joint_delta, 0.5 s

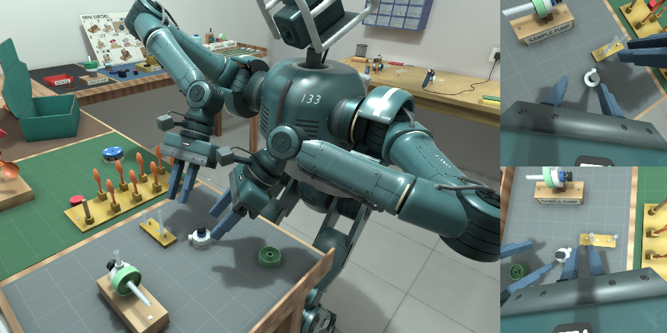R joints 131 23 -118 122 -98 57 85, 442 -32 93, 54 15 -83, 28 -96 1, 19. L joints 89 47 -80 130 -110 70 45, 428 69 74, 46 -40 -79, -65 -76 0, 56. Torso joints 244. Base. Camera 755 437 489, -65 -57 -51, -67 74 3

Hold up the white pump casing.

R529526487509509556572500 L504464478515467508556500 T499 B500500500
